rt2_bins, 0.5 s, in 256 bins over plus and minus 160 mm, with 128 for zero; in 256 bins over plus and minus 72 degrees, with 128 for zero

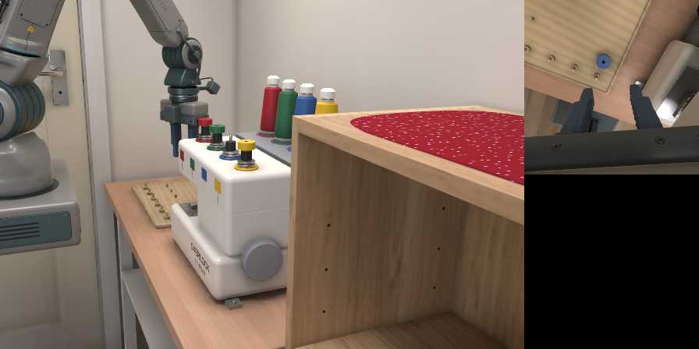R 420 50 869, 0 0 -100, 47 -88 0, 41. Camera 114 -1116 1160, 38 88 -27, 92 -39 2

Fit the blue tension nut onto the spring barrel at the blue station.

0 123 137 51 128 128 129 160
